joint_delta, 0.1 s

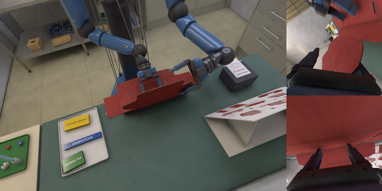R joints -46 -4 88 -50 -51 68, 488 17 841, 83 -1 -56, 1 100 0, 80. L joints 13 22 66 77 -99 -48, 563 105 975, 5 -97 -22, 68 20 -71, 94. Torso joints 735. Base. Camera 931 -118 1514, -55 10 -83, 32 94 -10

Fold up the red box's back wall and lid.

R506503485516502493500 L506450597487459448500 T499 B500500500
